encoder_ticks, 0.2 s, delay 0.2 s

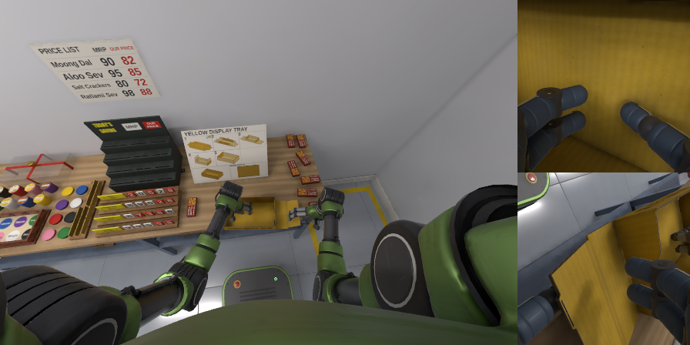R joints 22 -8 92 7 -95 -98, 366 -213 48, 5 76 -65, 28 61 74, 36, tips 0 -28 146, 12 25 147, -12 26 147. L joints -24 3 82 -12 -89 -72, 440 17 29, -5 -46 -89, 11 88 -46, 26, tips 0 22 146, 12 -21 146, -12 -21 146. Torso joints 774. Base. Camera 97 -10 945, 52 -6 -85, -12 -99 0
2295,1953,3096,2127,963,930,36,0,-28,146,12,25,147,-12,26,147,1774,2088,2980,1911,1037,1228,26,0,22,146,12,-21,146,-12,-21,146,774,0,0,2048

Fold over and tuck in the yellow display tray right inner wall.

2208,1958,3210,2155,936,936,36,0,-27,145,12,26,147,-12,26,147,1777,2088,2963,1914,1053,1227,52,0,48,149,12,-20,146,-12,-21,146,773,0,0,2048
